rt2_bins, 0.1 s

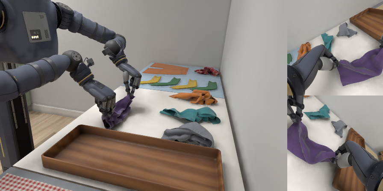R 462 -100 67, 2 5 -100, 100 7 2, 0, tips 16 41 123, 16 56 125, 7 45 63, -10 43 56, -22 42 51. L 493 83 91, 4 -24 -97, -100 -1 -4, 0, tips 15 -38 126, 16 -52 126, 6 -45 63, -10 -43 56, -22 -42 51. Base. Camera 781 -744 401, -25 91 -34, 96 28 4

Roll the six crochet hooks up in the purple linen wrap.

0 129 127 128 128 128 128 255 128 128 128 128 128 128 128 128 128 128 128 128 128 128 128 131 128 125 128 128 128 255 128 128 128 128 128 128 128 128 128 128 128 128 128 128 128 128 128 128
